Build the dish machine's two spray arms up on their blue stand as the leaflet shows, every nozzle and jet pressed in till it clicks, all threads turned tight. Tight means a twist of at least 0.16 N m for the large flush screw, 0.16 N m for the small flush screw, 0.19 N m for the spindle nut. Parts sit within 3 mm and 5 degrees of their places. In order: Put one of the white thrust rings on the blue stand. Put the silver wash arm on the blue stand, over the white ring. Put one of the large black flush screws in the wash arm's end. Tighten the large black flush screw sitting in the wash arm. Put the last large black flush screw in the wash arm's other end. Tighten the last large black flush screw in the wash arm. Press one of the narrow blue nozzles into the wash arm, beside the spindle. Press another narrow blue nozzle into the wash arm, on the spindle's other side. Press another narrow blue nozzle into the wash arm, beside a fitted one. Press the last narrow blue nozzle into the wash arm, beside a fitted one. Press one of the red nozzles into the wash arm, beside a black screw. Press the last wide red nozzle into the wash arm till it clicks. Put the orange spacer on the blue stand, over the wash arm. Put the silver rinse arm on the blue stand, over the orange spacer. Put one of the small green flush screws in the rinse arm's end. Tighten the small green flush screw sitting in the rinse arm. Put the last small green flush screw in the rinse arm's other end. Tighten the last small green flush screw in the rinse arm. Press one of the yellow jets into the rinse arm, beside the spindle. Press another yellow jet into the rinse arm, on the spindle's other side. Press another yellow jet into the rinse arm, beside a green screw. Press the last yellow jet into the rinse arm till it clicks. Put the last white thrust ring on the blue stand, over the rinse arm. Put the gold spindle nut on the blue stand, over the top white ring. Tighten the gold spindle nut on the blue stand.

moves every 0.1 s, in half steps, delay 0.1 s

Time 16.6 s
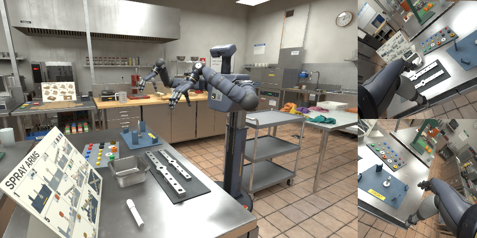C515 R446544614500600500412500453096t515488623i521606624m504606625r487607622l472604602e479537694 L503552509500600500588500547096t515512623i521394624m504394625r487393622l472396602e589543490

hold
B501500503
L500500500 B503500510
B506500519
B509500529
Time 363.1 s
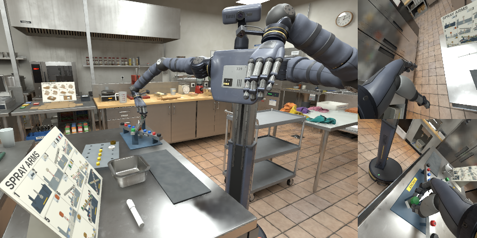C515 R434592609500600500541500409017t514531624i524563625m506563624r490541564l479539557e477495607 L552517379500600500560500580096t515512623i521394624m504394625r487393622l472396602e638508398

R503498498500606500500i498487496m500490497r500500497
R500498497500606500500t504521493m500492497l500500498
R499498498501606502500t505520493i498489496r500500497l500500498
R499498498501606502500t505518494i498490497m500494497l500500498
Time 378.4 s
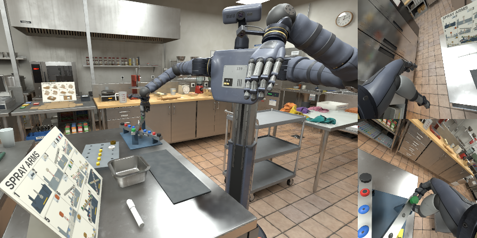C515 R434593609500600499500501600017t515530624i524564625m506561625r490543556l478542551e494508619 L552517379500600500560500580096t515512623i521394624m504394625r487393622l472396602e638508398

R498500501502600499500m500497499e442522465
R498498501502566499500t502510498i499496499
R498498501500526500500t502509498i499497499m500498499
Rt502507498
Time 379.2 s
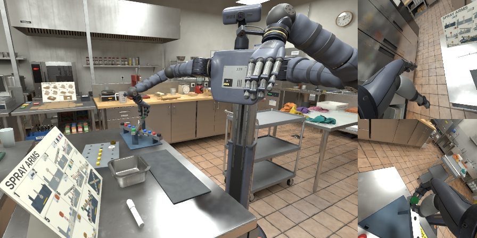C515 R434593609500600500556500583018t515529624i524564625m506561625r490543556l478542551e486510614 L552517379500600500560500580096t515512623i521394624m504394625r487393622l472396602e638508398

R500498503500494500500t500498500i500502500m500502500r500500499
R500498503498486501500t500497500i500503500m500504500
R501500502500456500500t500496500i500505500m500505500
R500500500500422500500t501497500i500503500m500506500r500498503l500499501e539486524
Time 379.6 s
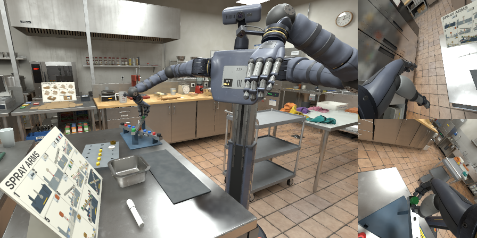C515 R434592609500600500547500588024t514526625i524567625m506564625r490542556l478542551e489509616 L552517379500600500560500580096t515512623i521394624m504394625r487393622l472396602e638508398

R500500500500404500500r500498506l501498505
R500498500498402501500r500500505l500498504e561480531
R502500499498402501500r500500503l501498506
R500500500498400501500r500500502
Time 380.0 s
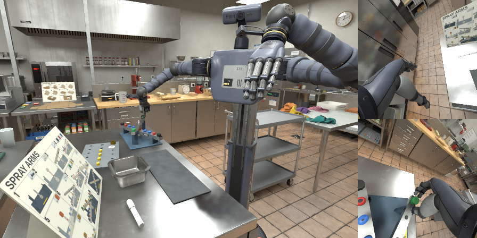C515 R434592609501600500479500598030t515524625i524569625m506569625r490541561l478540555e501504623 L552517379500600500560500580096t515512623i521394624m504394625r487393622l472396602e638508398

R500500500498400501500r500500502l501499504
R499500498498400501500r500500502e560464516
R499500498498400501500r500500502
R500498500500402503500r500500502
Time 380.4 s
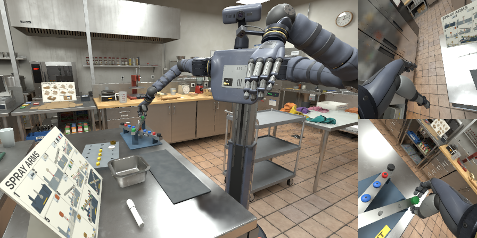C515 R434593609501600500412501548030t515524625i524569625m506569625r490541564l479539559e512496627 L552517379500600500560500580096t515512623i521394624m504394625r487393622l472396602e638508398

R501498502500402503500
R500500500498400501500r500499502
R497500500498400501500
R497500500497402500500
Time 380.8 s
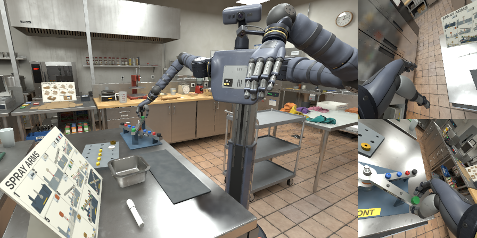C515 R434592609500600501403500475030t515524625i524569625m506569625r490540566l479539560e505482622 L552517379500600500560500580096t515512623i521394624m504394625r487393622l472396602e638508398

R500500500497402500500e432498472
R501500502497402500500
R502500503499402498500
R503500500500400500500
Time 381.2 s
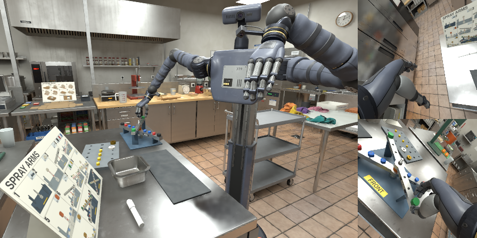C515 R434592609500600500439500421030t515524625i524569625m506569625r490540566l479539560e491484615 L552517379500600500560500580096t515512623i521394624m504394625r487393622l472396602e638508398

R500500497498402501500
R499500498499402498500
R499500498499402498500
R500500500499402498500
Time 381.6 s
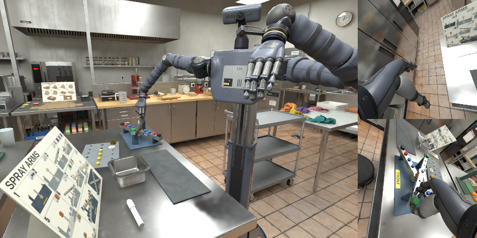C515 R434592609500600500510500400030t515524625i524569625m506569625r490540566l479539560e479493608 L552517379500600500560500580096t515512623i521394624m504394625r487393622l472396602e638508398

R500500500500402500500
R500500500500406500500
R500500500502438499500
hold
